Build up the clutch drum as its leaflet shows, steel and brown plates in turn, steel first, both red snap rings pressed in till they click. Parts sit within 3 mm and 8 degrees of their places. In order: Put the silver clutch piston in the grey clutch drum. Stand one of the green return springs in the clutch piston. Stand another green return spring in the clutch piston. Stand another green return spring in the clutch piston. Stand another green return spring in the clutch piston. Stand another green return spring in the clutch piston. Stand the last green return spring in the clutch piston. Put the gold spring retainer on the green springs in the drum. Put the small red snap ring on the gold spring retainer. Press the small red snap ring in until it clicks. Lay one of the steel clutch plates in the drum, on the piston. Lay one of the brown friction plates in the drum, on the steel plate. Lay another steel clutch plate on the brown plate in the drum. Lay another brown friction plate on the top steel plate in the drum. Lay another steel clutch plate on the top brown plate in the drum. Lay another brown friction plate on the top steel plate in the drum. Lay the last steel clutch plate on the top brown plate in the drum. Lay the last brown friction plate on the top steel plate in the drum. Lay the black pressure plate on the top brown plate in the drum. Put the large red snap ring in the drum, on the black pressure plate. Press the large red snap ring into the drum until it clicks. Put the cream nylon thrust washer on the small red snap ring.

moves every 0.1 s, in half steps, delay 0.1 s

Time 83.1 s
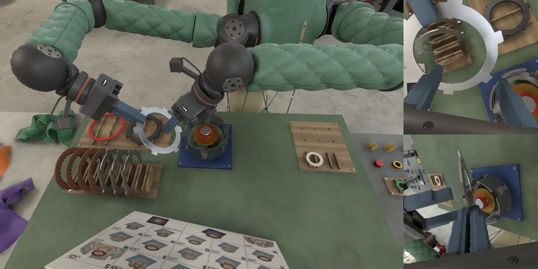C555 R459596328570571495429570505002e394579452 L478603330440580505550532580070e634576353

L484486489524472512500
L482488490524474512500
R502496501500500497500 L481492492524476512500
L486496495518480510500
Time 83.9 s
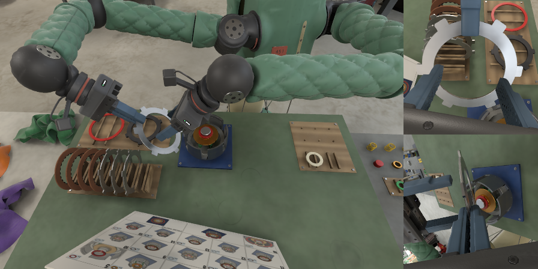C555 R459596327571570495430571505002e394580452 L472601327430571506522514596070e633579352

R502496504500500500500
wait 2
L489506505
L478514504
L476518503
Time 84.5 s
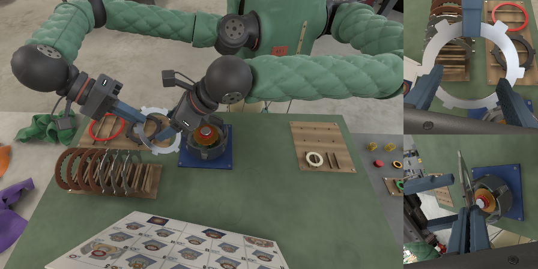C555 R459596328571571495430571506002e394580452 L470602327430571506523515596070e632579352

L484512501
L493504503
hold
L502496504
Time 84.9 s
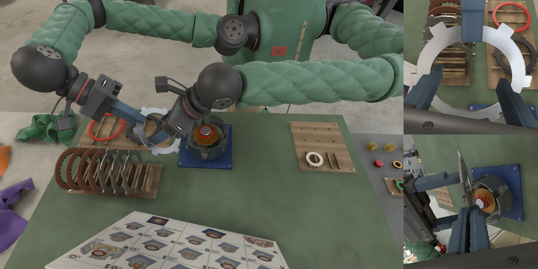C555 R459596328571570495430571506002e394580452 L467605327430571506522515596070e629581352

L502496504500500500512
hold
hold
hold
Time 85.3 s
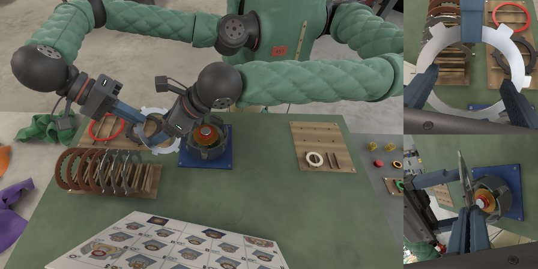C555 R459596328571570495430571506002e394580452 L467605327430571506523514596080e629581352

R502496504500500500523
hold
hold
hold
R499494502 L503498502
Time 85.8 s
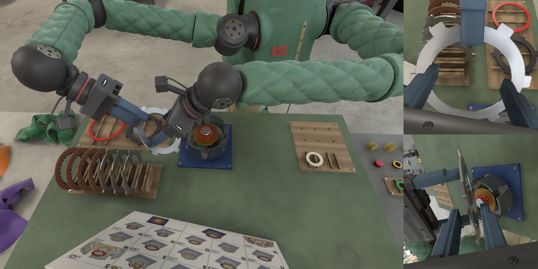C555 R459596328571571495430571506025e394579453 L467605327430571506523514596080e629581352

R489484502 L514508500
R473474503500500503500 L529522501
R450476499500500510500 L546536508499500492500e519502497
R428490491501500520500 L556544517499500480500e520486502
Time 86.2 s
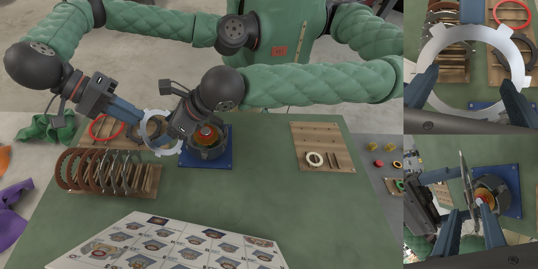C555 R456594328570571495429571506025e394579452 L470608327430571506522515596080e631582352

R422508487502500528500 L554540528498500472500
R427524486503500534496 L547534530497500466500
R431534483502500538500 L544528535496500463500
R437540483502500538500e505488469 L542528537498500462500
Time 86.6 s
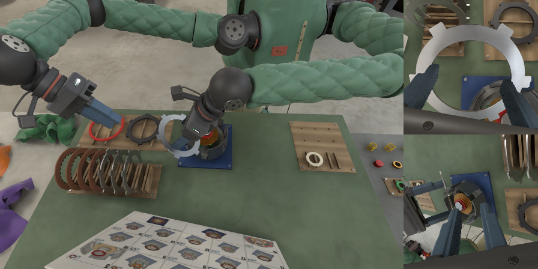C555 R441595325557582496418557507025e395577450 L480617331444582504525512596080e636575353

R439542482502500538500e506488467 L544528538498500462500
R442546482502500538500e506488467 L543528540498500462500
R442550482501500540500 L540526540498500462500
R445552481501500540500 L537526541496500463500
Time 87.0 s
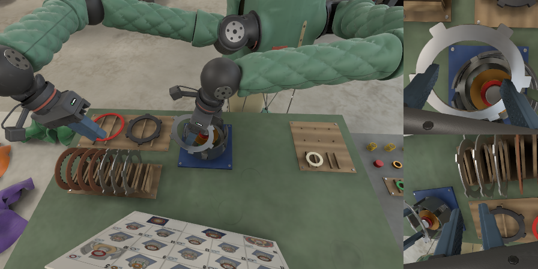C555 R428604321534594498406534507021e396573446 L489623338467594503527507596080e632565357

R450552484502500538500 L536528540496500463500
R456548486503500534500 L532526535499500467500
R470538491501500527500 L523522526498500474500
R485528494499498519500 L515518518498500482500
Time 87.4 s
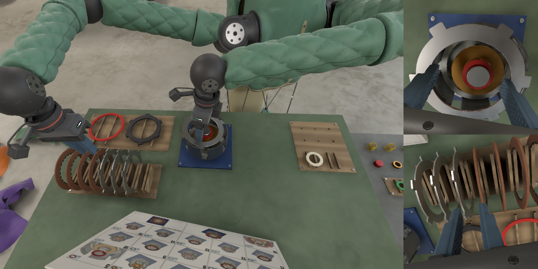C555 R418615317509600500401509508021e398570443 L496630345492600501528502596080e625557361

R496512499500498510500
hold
L500496503
hold
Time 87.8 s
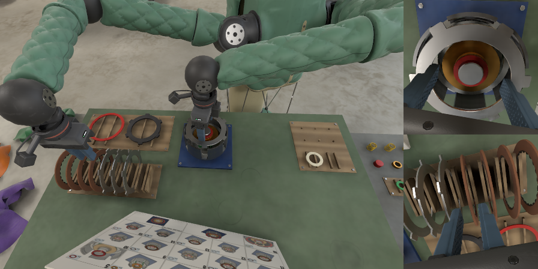C555 R415619316500600501400500507021e398569441 L497632347500600500528500596080e622556362

R500498503
R502510504
R502520504 L498498503
R503528502499500502500 L498506503
R502530504 L500516503
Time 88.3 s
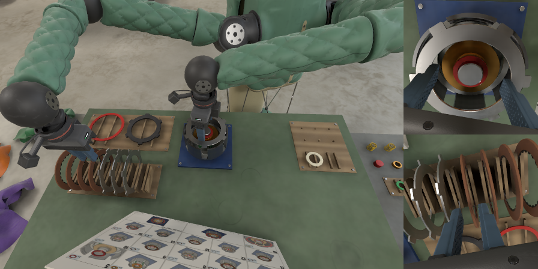C555 R415622316500600500400500507021e398570442 L497633347500600500528500596080e622556362

R503526502 L503524502
R500514503 L503526502
R500506503 L502522504
L502514504
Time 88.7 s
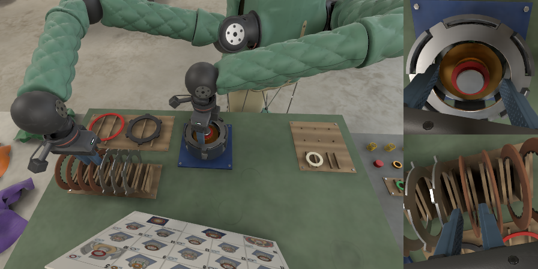C555 R415628316499600500400499507021e398570442 L497638347500600500528500596080e621558361

L500504503
hold
hold
R503496502500500500478 L503496502500500500492
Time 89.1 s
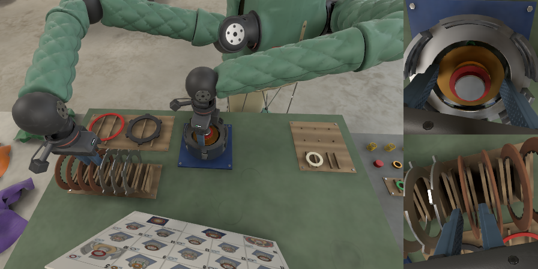C555 R415628316499600500400499507021e398570442 L497640347500600500528500596080e621559361

hold
hold
L500496503
hold
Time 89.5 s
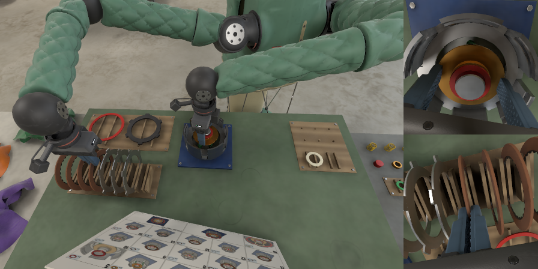C555 R416628316500600500400500507003e398570442 L497640347500600500528500596072e621559361

hold
R500492503 L500494503
R500476503 L500480503
R500454503 L500460500500500503500
R500422503 L493438493500500510500
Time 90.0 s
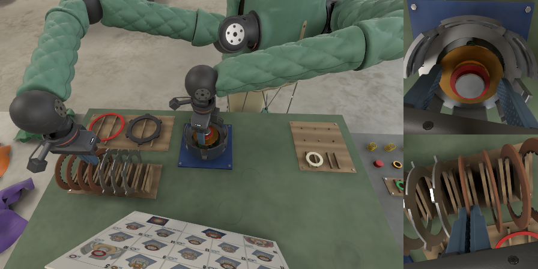C555 R415626316500600500400500507003e398570442 L497638347500600500528500596072e621559361

R503400502 L484426484501500520491e511500498
R503384502 L474424477501500530500e520510492
R503384502 L472432473502500536500e523526484
R502384504501500496500e517460483 L469438471504500537500e524536480
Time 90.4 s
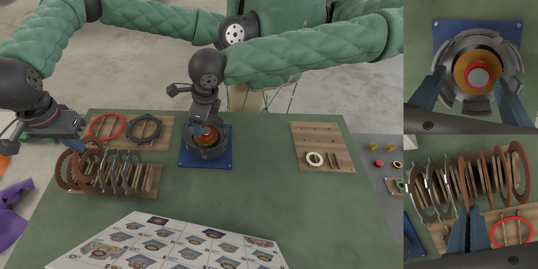C555 R416606316500600500400500507003e398568441 L493624343484599501528504596063e626557361

R510388507500500490500e524440490 L467442470504500537500
R531400515498500479500e515464496 L466442469502500538500
R554426523496500468500e496512495 L463444469502500538500
R571464528496500461500e483544500 L459446469502500538500
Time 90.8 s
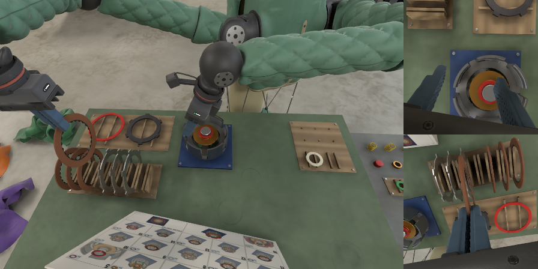C555 R420585318510600500401510507003e402559441 L486612337459591503526508596063e632563358

R579498531497500459500e478558504 L457452467502500536500
R584522530497500459500e475566507 L457454467502500536500
R583530528499500460500e478562511 L460460470501500533500
R585536525499500460500e481554516 L467474477501500527500
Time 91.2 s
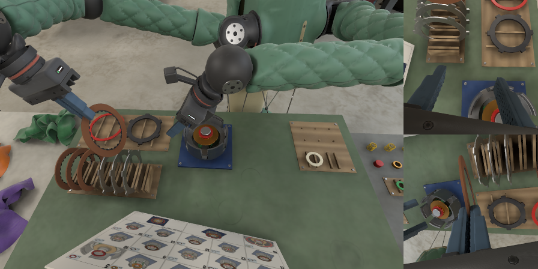C555 R435585323537593497407537507003e398568445 L476603330438578505524513596063e634572354

R585538525497500459500 L476488488501500520500
R584538522497500459500 L487494498
R578532518498500462500
R564522510498500472500e490540498
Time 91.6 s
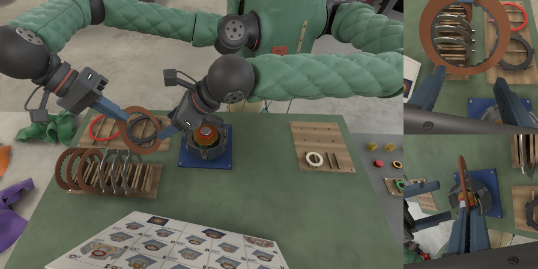C555 R452593327561579495421561506003e395576451 L472601327430571506522515596063e633578353

R545512505499500480500e491538489
R526504501
R510500502501500496500
hold
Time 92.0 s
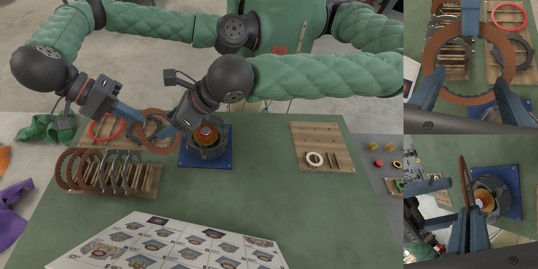C555 R459596327570571495429570505003e394581452 L472601327430571506522515596063e633578353

hold
hold
hold
L500498500
L497498498500500503500
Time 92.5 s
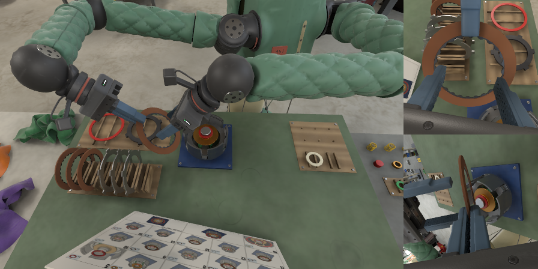C555 R459596328571571495430571506003e394581452 L472601327430571506522515596063e633578353

L489506502
L481516503
L479518505
L485514504
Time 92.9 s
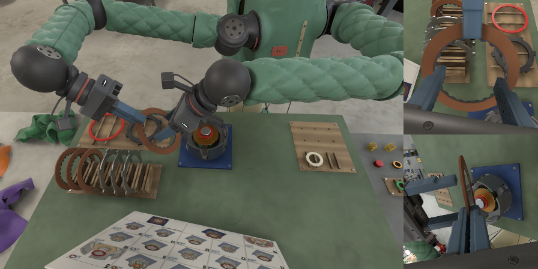C555 R459596328570571495429571506003e394581452 L469603327429570506522515596063e631580352

L493506503
hold
hold
L502496504500500500512
